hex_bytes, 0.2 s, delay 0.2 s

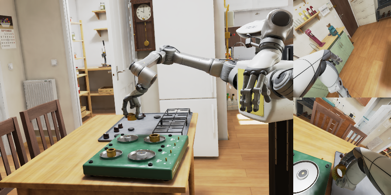R -107 377 1569, -1 100 -2, -84 1 54, 41, tips 14 22 134, 27 79 135, 7 79 136, -11 46 60. L 292 187 828, 0 100 0, 69 0 72, 104, tips 9 10 133, 25 -112 135, 6 -113 135, -11 -113 131. Base. Camera 539, -1 18 98, 100 8 0

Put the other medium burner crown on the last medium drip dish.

9C47548BE800800800BF88008008008008008008008008008008008007FC7FD802800800800000800800800800800800800800800800800800800800800
